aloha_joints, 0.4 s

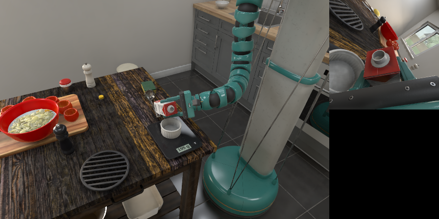R joints -39 2 -5 24 -83 -22 6, 635 -29 114, 90 -40 -18, -2 -46 89, 54. Torso joints 830. Camera 978 631 702, -36 -69 -62, -89 46 0
[-0.685, 0.035, -0.095, 0.421, -1.455, -0.382, 0.112, 0.49, 0.830]

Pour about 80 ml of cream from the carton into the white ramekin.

[-0.727, 0.037, -0.054, 0.400, -1.500, -0.397, 0.061, 0.47, 0.830]
